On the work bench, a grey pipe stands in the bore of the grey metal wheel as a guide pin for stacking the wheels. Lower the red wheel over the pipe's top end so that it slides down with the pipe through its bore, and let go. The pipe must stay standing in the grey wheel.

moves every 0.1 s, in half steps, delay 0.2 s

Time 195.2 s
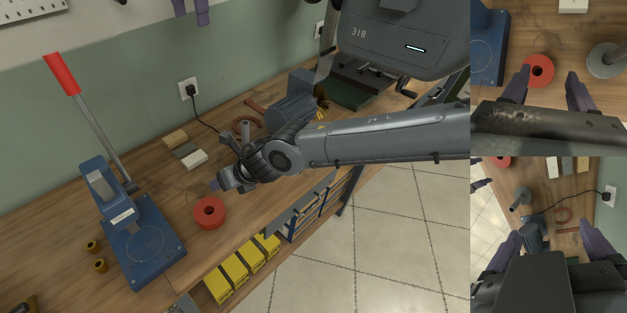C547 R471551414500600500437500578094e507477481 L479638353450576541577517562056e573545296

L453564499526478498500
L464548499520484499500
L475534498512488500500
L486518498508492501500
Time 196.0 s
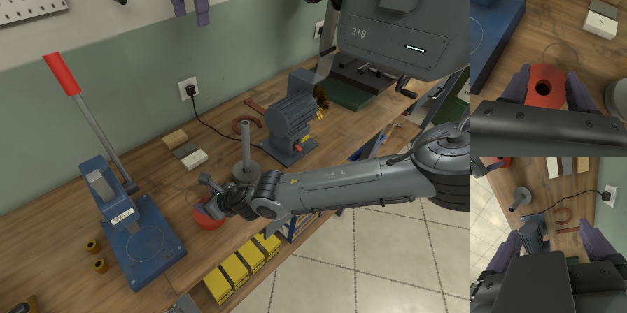C547 R471551414500600500437500578094e507477481 L467654353442567547563500578056e570567305

L487502510
L475506520
L460510532
L453516537
L457522535
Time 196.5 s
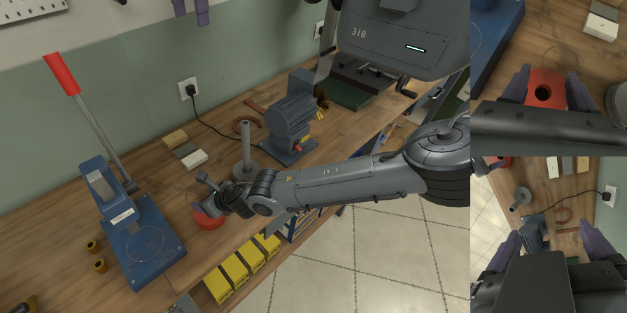C547 R471551414500600500437500578094e507477481 L463655356442567547563500578056e566569311

L467526525
L486534512
L500538502
L513528490
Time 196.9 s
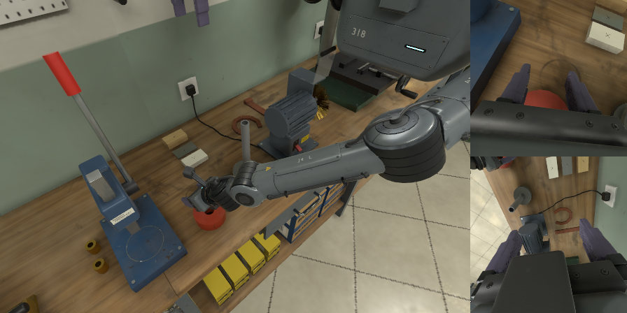C547 R471551414500600500437500578094e507477481 L455660362443567547563499578056e561575325

L519512481
L525504476
L532502473
L549504462
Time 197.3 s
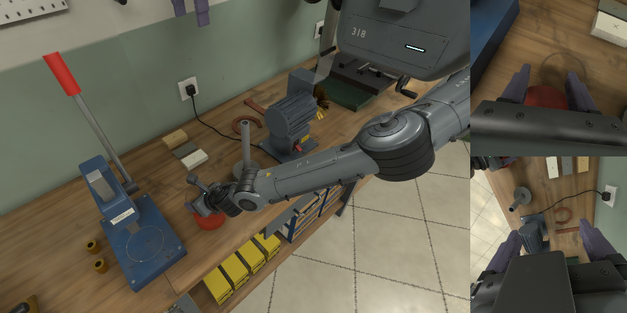C547 R471551414500600500437500578094e507477481 L458665360442567547563500578056e563576322

L560504453
L563504450
L563508450
L556508455
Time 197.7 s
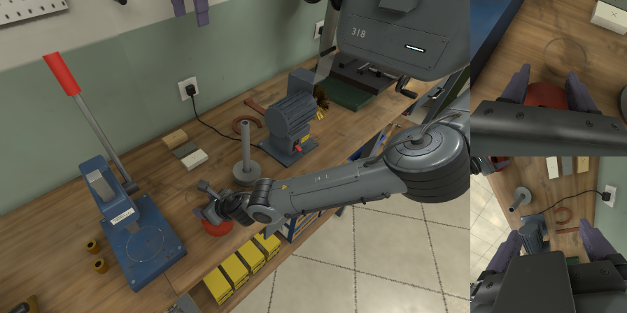C547 R470551414500600500437500578094e507477481 L467664353442566547563500578056e571573307

L547512465
L538514472
L533512477
L524500482503496493500
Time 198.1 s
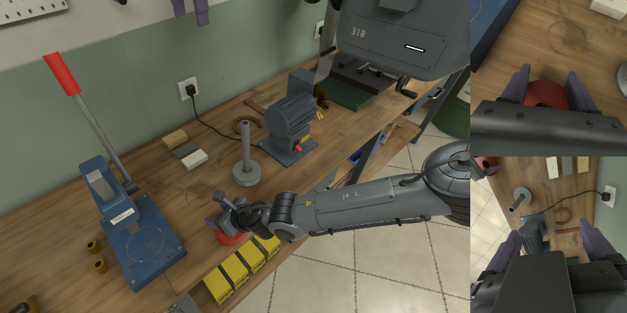C547 R470551414500600500437500578094e507477481 L476664345441565548563501578056e578572299

L515486490511490494500
L508468497521484495500
L507456495530480496500
L520460483538476494500e548502467
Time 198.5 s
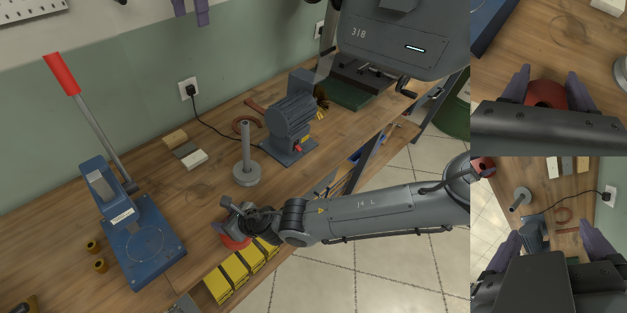C547 R471551414500600500437500578094e507477481 L480661342440564548559494581056e582571295

L536472472545476491500e560514467
L546482467549476491500
L547486463553476490500
L549486460555476490500
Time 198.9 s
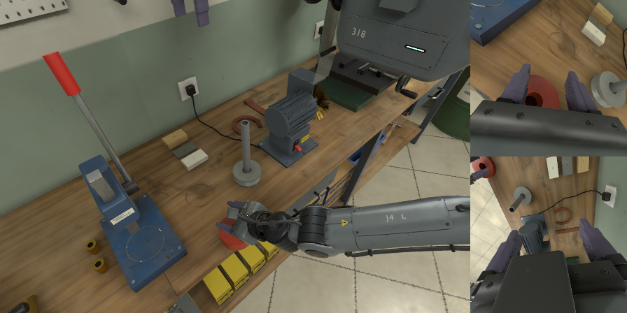C547 R471551414500600500437500578094e507477481 L485654338434552555543466584056e595574288

L550488458555478488500
L550492458555482488500
L548500458555486488500
L539518466553488488500
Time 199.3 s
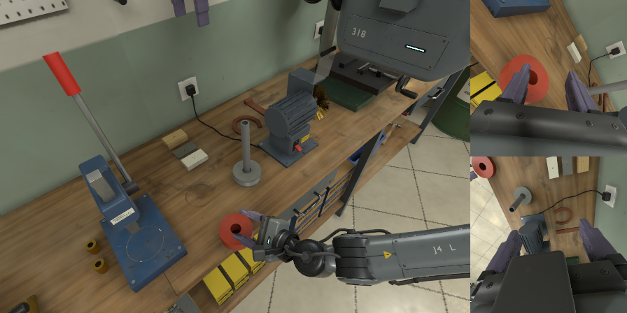C547 R471551414500600500437500578094e507477481 L496651329428534560524430568056e611581285

L527534476549490489500
L515546490551494486500
L505554495551494486500
L500554498547496487500
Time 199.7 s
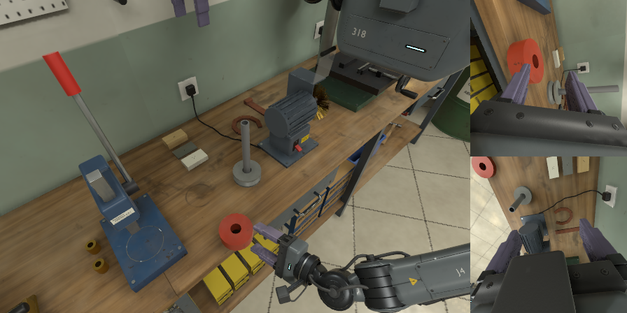C547 R471551414500600500437500578094e507477481 L504656322425517564511408537056e616593291

L500548502541498490500
L496536503527498494500
L495526505514498496500
L496512501
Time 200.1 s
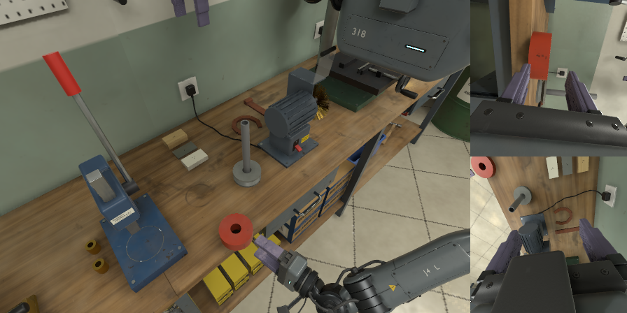C547 R471551414500600500437500578094e507477481 L504667322425501566501400504056e608604305

hold
hold
hold
L491500509
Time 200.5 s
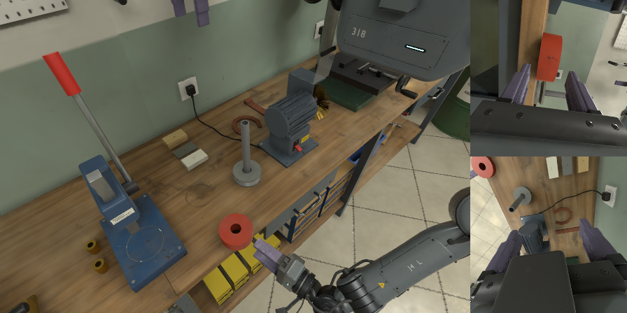C547 R471551414500600500437500578094e507477481 L504669322424500565500400500056e606605307

L480500517
L474500526
L472502527
L475502522
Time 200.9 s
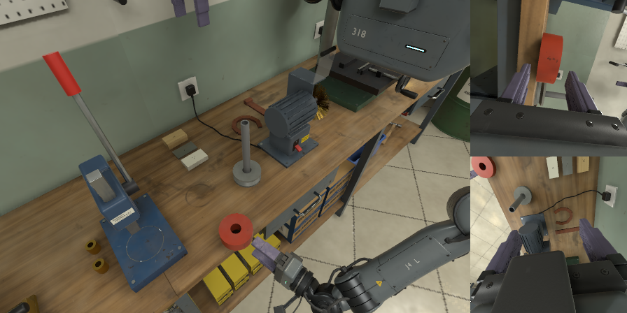C547 R471551414500600500437500578094e507477481 L501669325424500565500400500056e604605309

L480500517
L491500509
L498500502
hold
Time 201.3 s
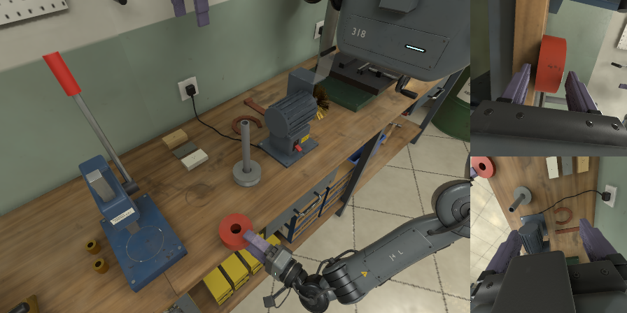C547 R471551414500600500437500578094e507477481 L496669330424500565500400500056e600606312

L500500500502500500460
L500500500502500500460
L500500500500500500460
hold
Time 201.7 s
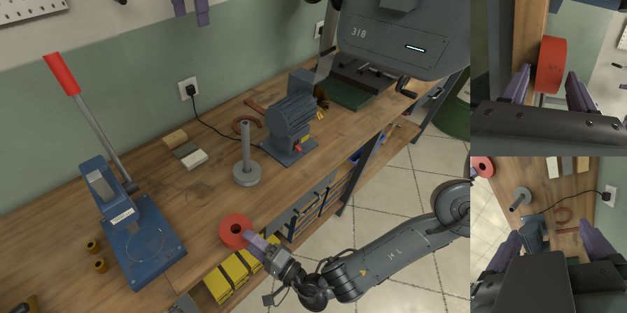C547 R471551414500600500437500578094e507477481 L496669330424500565500400500056e600606312

hold
L500500500500500500460
L500498500500500500490
L500498500500500500490
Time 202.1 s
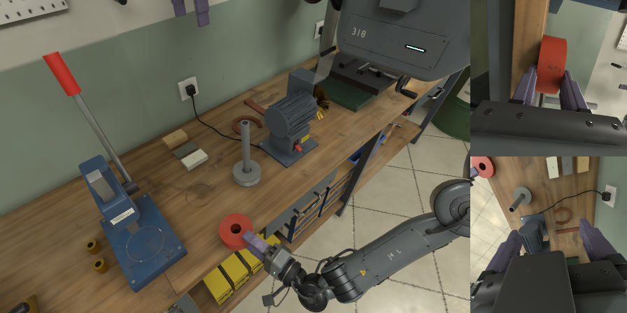C547 R471551414500600500437500578094e507477481 L496669329424500565500400500036e600606312

L500498500500502500490
hold
L500500500500500500500
hold
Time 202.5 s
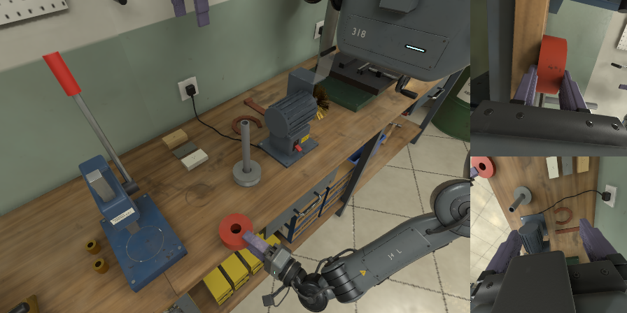C547 R471551414500600500437500578094e507477481 L496669329425500566500400500036e600606312

hold
hold
hold
L498482500
L498460502
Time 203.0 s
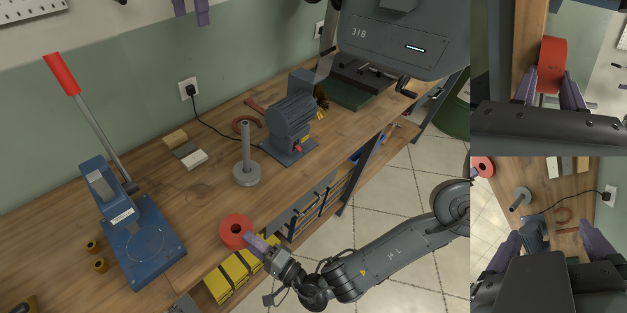C547 R471551414500600500437500578094e507477481 L496669329424500565500400500036e600606312

L501430506500502502500
L502410514503504504500
L504400526503506504500
L505396534503508504500
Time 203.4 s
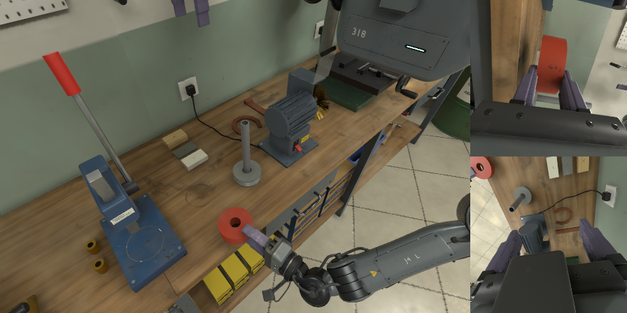C547 R471551414500600500437500578094e507477481 L497657331425502566499400501036e609601300

L506396538503508504500
L506394538503508504500
L506396540502508502500
L506396540502508502500
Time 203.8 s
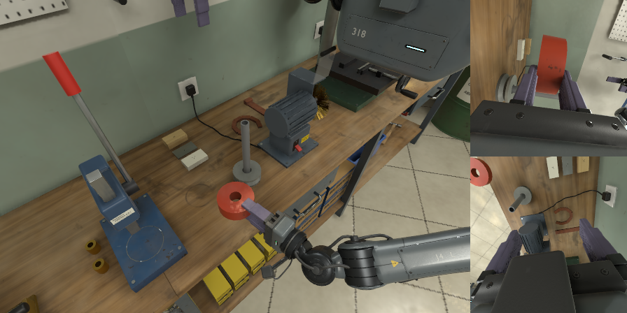C547 R471551414500600500437500578094e507477481 L498635339429501570499400501036e617593291

L506398540503506504500e511468476
L507402544503506504500
L509416559503508504500
L512432577502508502500
